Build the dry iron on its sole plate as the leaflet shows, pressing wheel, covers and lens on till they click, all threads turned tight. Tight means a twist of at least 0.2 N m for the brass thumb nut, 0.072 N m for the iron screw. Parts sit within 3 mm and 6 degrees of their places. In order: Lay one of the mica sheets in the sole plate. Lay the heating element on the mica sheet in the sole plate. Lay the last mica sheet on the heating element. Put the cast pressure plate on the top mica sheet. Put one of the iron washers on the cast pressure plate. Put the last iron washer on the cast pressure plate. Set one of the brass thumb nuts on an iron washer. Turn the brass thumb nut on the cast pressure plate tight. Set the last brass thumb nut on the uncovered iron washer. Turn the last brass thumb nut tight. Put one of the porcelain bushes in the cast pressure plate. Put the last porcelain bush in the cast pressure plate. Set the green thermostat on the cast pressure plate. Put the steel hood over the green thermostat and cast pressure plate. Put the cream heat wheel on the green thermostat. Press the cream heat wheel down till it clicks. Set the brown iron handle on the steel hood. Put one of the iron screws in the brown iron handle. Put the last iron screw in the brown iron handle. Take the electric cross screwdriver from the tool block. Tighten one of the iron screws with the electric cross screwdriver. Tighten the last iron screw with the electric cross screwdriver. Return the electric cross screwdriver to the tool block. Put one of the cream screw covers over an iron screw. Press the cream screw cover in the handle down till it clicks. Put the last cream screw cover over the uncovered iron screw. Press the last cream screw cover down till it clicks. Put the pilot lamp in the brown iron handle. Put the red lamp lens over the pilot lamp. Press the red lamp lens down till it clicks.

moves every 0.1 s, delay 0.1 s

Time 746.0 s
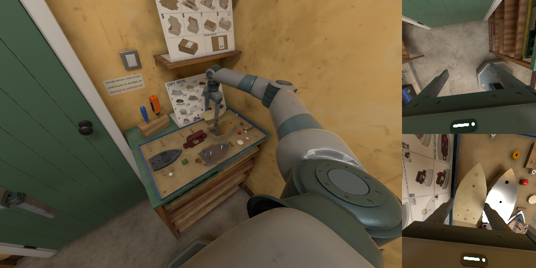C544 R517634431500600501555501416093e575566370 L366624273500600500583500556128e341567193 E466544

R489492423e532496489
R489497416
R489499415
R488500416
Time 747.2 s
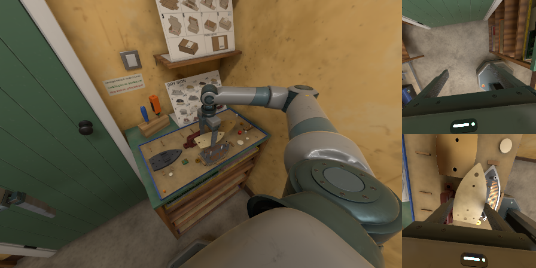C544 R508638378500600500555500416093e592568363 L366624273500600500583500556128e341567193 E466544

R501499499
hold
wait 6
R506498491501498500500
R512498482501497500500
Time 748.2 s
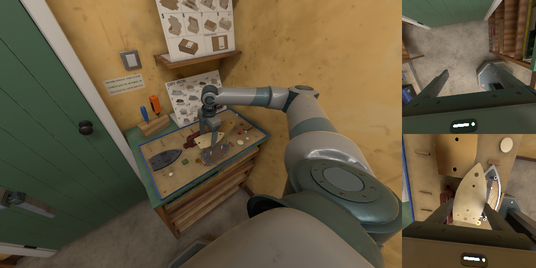C544 R508638378500600500555500416093e593568363 L366624273500600500583500556128e341567193 E466544

R519498472501495500500
R521498467501494500500e520494490
R519499470500494500500
R514501477
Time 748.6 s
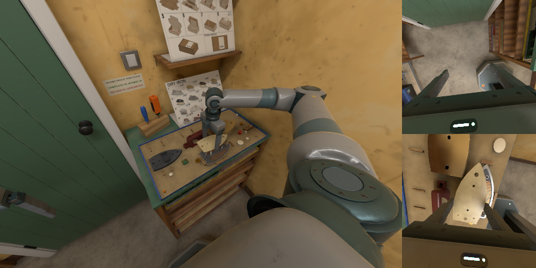C544 R513638371500600502559501419093e598567361 L366624273500600500583500556128e341567193 E466544

R508503487
R504505494500499500500
R502505498
R501505499
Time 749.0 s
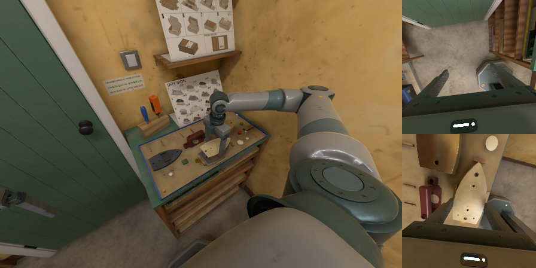C544 R517638365500600501561501421093e602566359 L366624273500600500583500556128e341567193 E466544

R501504499
R500503499
R500503499
R500504499
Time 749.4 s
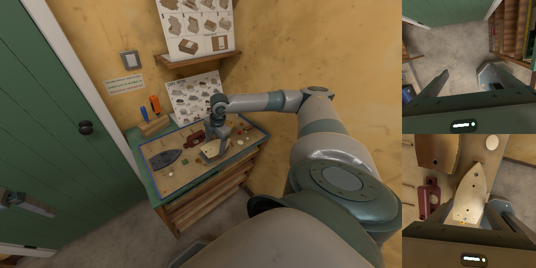C544 R517640365500600502562502421093e602567359 L366624274500600500583500556128e341567193 E466544

hold
hold
R500501499
R500497499
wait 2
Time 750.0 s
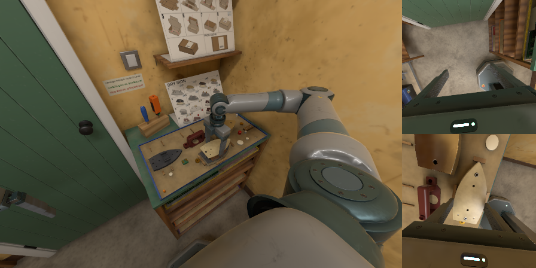C544 R517640365500600502562501421093e602567359 L366624274500600500583500556128e341567193 E466544

R501497499
hold
hold
hold
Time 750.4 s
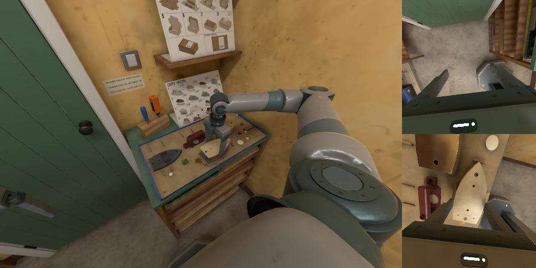C544 R517639365500600502562502421093e602567359 L366624273500600500583500556128e341567193 E466544

R500499499500500499500
hold
R500500499
R501502499
R501503499
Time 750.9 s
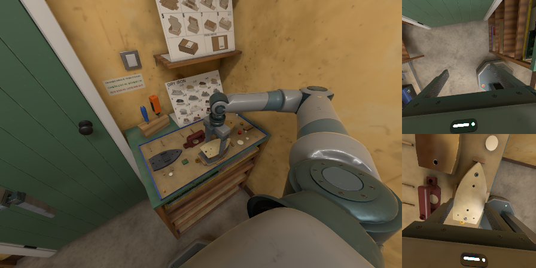C544 R517639365500600502562501421093e601567359 L366624273500600500583500556128e341567193 E466544

R501503499
R501503500
R501504500
hold
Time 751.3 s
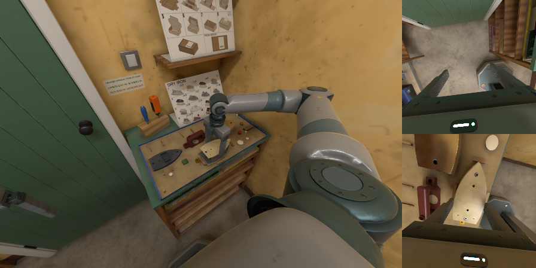C544 R517640365500600502562501421093e601567359 L366624274500600500583500556128e341567193 E466544

hold
R500500499
R500497499
hold
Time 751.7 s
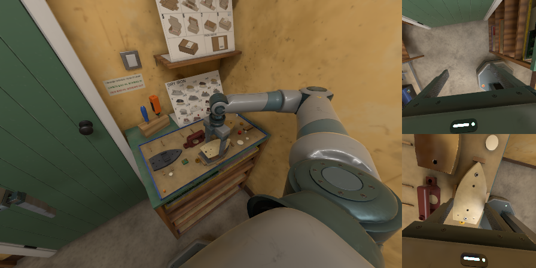C544 R517640365500600501562501421093e601567359 L366624274500600500583500556128e341567193 E466544

R500499499
R500501499
R501503499
R501503499
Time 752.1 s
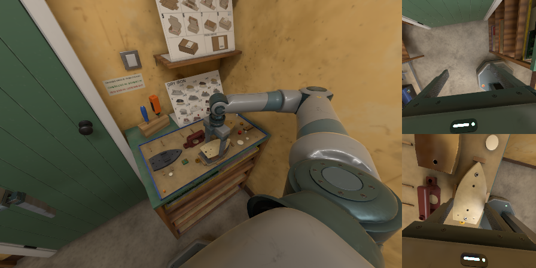C544 R517640365500600502562501421093e601567359 L366624273500600500583500556128e341567193 E466544

R501504499
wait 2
R501500499
R502497500
hold
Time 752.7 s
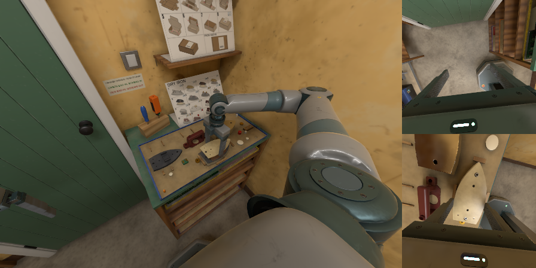C544 R517640365500600502562501421093e601567359 L366624274500600500583500556128e341567193 E466544

R501499500
R501501499
R500503499
R500503499
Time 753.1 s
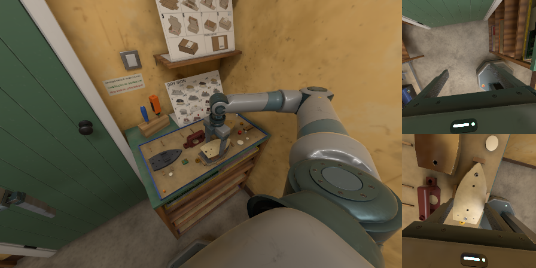C544 R517640365500600502562501421093e601567359 L366624273500600500583500556128e341567193 E466544

R500504499
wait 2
R500500499
R500497498
hold
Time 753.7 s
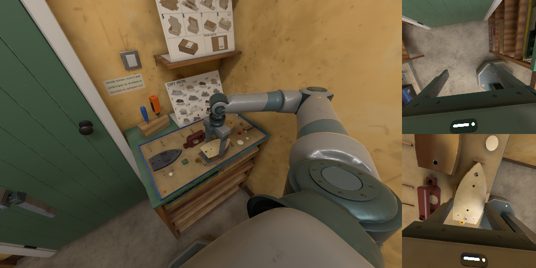C544 R517640365500600502562501421093e601567359 L366624274500600500583500556128e341567193 E466544

R500499498
R501501499
R501503499
R501503499
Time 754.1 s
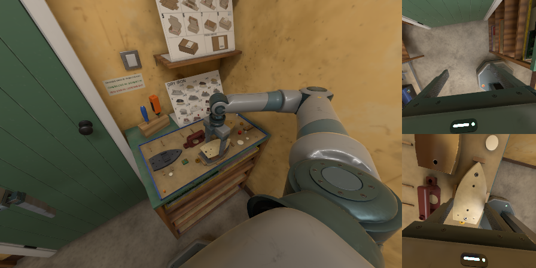C544 R517640365500600502562501421093e601567359 L366624273500600500583500556128e341567193 E466544

R501504499
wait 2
R501500500
R500497500
hold
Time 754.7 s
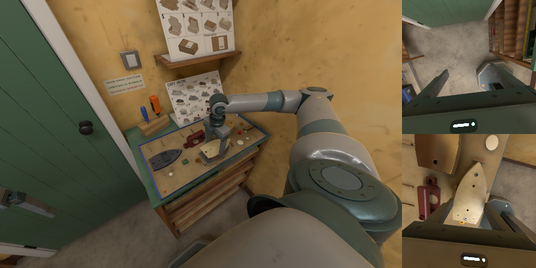C544 R517640365500600502562501421093e601567359 L366624274500600500583500556128e341567193 E466544

R500499500
R501501499
R501503499
R501503499
